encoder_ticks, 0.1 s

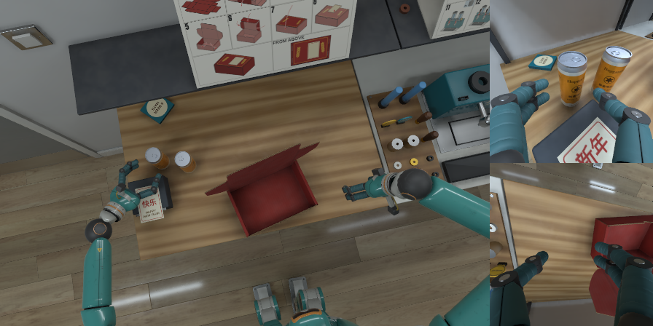R joints 121 85 -91 110 108 -72 -55, 495 -236 192, 13 18 -97, -25 96 14, 70, tips 0 -44 146, 12 43 147, -12 43 147. L joints 59 78 -45 69 -33 36 -163, 678 402 109, 71 -56 -43, -62 -78 -1, 67, tips 0 42 146, 12 -42 147, -12 -42 147. Torso joints 425. Base. Camera 449 119 1193, 18 -3 -98, -20 -98 0
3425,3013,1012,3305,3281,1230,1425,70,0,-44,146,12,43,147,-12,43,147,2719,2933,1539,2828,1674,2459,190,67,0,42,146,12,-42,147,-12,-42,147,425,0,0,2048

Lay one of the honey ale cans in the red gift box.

3424,3013,1012,3304,3282,1231,1424,70,0,-44,146,12,43,147,-12,43,147,2752,2879,1518,2783,1646,2451,192,58,0,40,145,12,-39,147,-12,-39,147,425,0,0,2048
